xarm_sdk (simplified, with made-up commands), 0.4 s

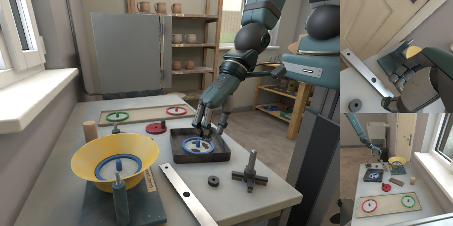R 470 290 993, 2 0 -100, 83 56 1, 28, tips 15 25 124, 24 68 125, 7 68 125. Camera 564 688 1198, 2 -93 -36, -100 -2 -1
arm.set_servo_cartesian([469.9, 289.7, 992.7, 179.2, 0.5, 124.2])
arm.set_gripper_position(252)
arm.move_thumb(14.8, 24.9, 124.3)
arm.move_index(23.6, 68.5, 125.5)
arm.move_middle(6.5, 68.3, 125.4)

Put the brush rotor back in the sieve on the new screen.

arm.set_servo_cartesian([384.9, 283.6, 979.0, 180.0, 0.4, 129.2])
arm.set_gripper_position(256)
arm.move_thumb(14.8, 25.0, 124.3)
arm.move_index(23.7, 69.1, 125.6)
arm.move_middle(6.6, 68.2, 125.5)
